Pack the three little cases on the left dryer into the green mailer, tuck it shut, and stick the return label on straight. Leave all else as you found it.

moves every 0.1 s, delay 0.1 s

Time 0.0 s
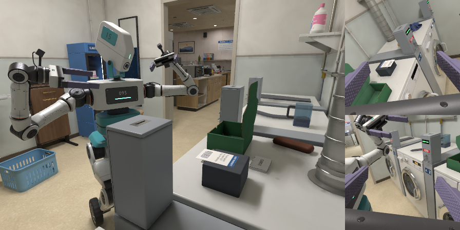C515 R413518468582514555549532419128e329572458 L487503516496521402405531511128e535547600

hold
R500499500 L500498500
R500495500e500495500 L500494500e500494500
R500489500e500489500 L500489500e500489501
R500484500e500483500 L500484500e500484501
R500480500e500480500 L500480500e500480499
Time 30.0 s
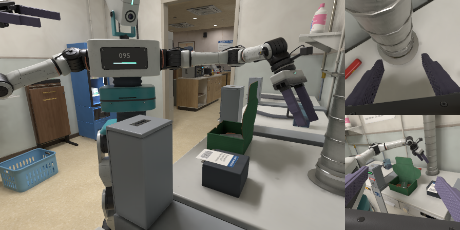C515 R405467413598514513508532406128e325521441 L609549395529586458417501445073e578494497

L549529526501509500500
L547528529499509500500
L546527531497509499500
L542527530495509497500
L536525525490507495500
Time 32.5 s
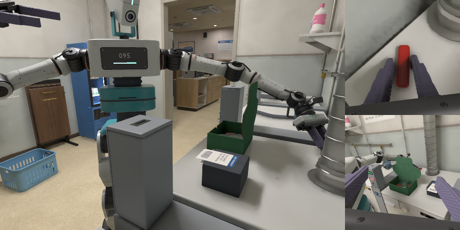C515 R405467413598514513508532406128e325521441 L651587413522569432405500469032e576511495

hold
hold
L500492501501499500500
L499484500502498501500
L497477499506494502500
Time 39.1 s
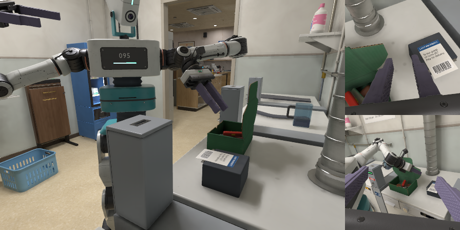C515 R405467413598514513508532406128e325521441 L540539409547569444423501436036e574484483

L466476476498527499500
L466477479498527500500
L466478482497527500500
L466479484497526500500
L472482486498521500500
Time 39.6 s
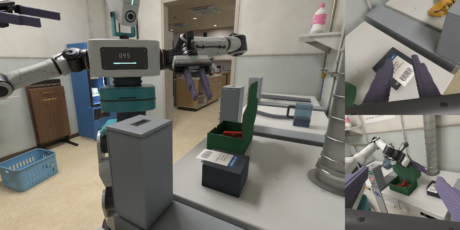C515 R405467413598514513508532406128e325521441 L519525397511565425401501486036e575481488

L479486490498516501500
L489493495499509501500
hold
hold
hold
hold
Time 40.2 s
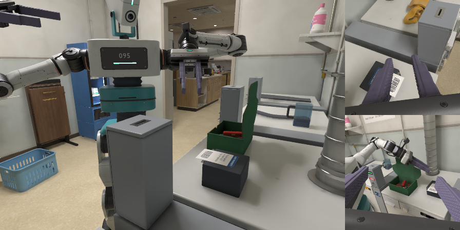C515 R405467413598514513508532406128e325521441 L514521394499564423400500501036e575481489

hold
L500501500
hold
L500501500
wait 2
B500500501
B500500506
B501500515
B501500527
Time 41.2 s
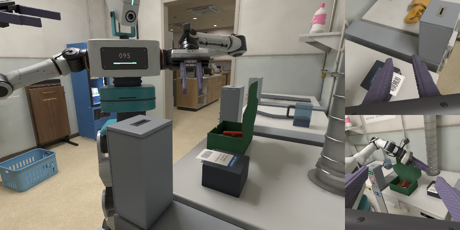C515 R406467413598514515509532406128e325521440 L515522395500564423400500500036e575481490

L501500500 B501500538
R502500500 L501500501 B501500547
L501500501 B502500556
B503500563
B503500569
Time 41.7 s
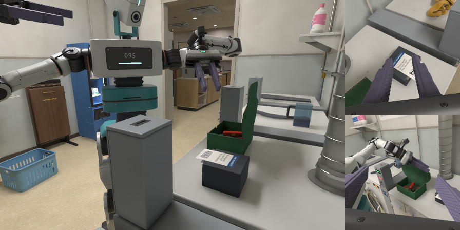C515 R424467407594515531526532409128e337521423 L534522409513564425402500482036e577482511

B502500573
L500500501 B502501576
B503501577
B503500577
B503500574
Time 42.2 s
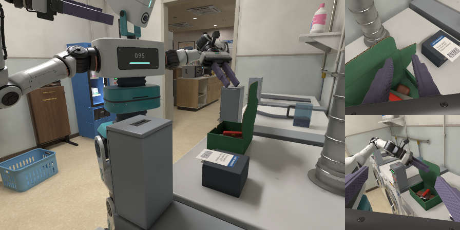C515 R457467406579515559553532422128e373521392 L562522442536564433412500452036e569482556

B502500570
B502500565
B502500559
B502500550
B502500541
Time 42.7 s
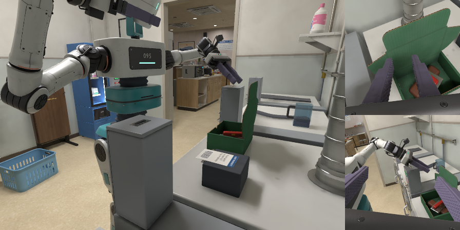C515 R480467411564515575569532435128e399521380 L574522470550564442425500434036e557482580

L500500499 B501500531
B501500520
R499500499 B500500509
L499500499
hold
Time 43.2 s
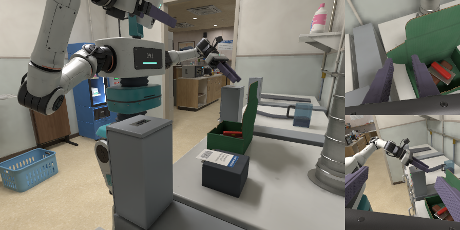C515 R488467414558515581574532441128e413521376 L577522481555564447431500428036e549482591

R499500500
L501500500
hold
hold
R510506502495501503460 L504500496501505501492
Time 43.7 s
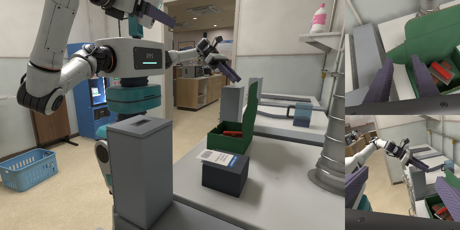C515 R488467414558514580574532441128e412521376 L577522480555564447430500428036e550481591

R523512506489502505460 L508500491502511502500
R536518509485503508460 L512501488502516503500
R545523510482504509460 L515502486503520503500
R550525510482504508460 L516502485502522503500
R553525510484504507460 L516503485501522502500
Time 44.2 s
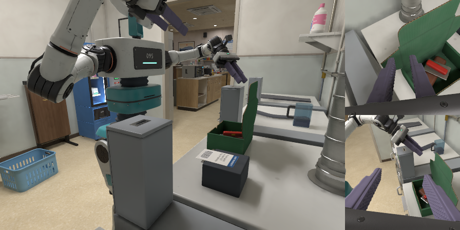C515 R505476418557541571568525431069e422512373 L582522474536569438414499449028e550483591

R555525511487503506460 L515506487501523501500
R556525511489503504461 L514507490502523500500
R557525510491503502500 L513508493502523500500
R557525510493502500500 L511509495502523500500
R558525510494502499500 L509511497503522499500
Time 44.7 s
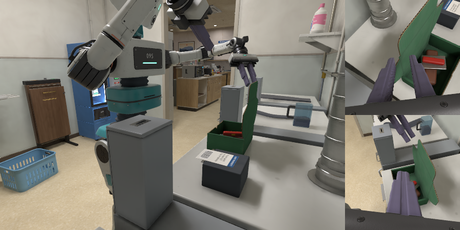C515 R535490424555560557563515424000e445504377 L590526469505572431401497490028e554485584

R558526510495502499500 L508511498504522498500
R557527510495502498500 L507509499505522498500e512498467
R557527509495502497500 L507509499507522498500
R556527509496502497500 L506508499508521496500
R554527509496502496500 L506509499508520496500
